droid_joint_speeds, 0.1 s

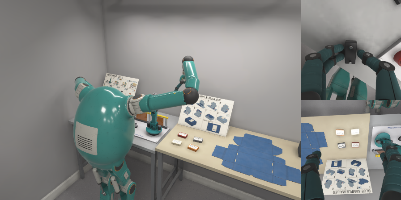R joints 108 109 -66 109 119 -113 -60, 306 -426 447, -1 1 -100, 0 100 1, 126, tips 0 -75 146, 12 74 147, -12 74 147. L joints 73 71 -102 134 -125 62 38, 266 236 15, 1 0 -100, 63 -78 0, 28, tips 0 22 146, 12 -23 147, -12 -22 147. Torso joints 477. Base. Camera -967 -866 985, 80 45 -40, 49 -87 1

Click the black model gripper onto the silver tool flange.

[0.00, 0.00, 0.00, 0.00, 0.00, 0.00, 0.00, 0.00, 0.000, 0.000, 0.000, 0.000, 0.000, 0.000, 0.000, 0.000, 0.000, 0.00, 0.00, 0.00, 0.00, 0.00, 0.00, 0.00, 0.86, 0.000, -0.019, 0.000, 0.000, 0.015, 0.000, 0.000, 0.017, 0.000, 0.000, 0.000, 0.000, 0.00]
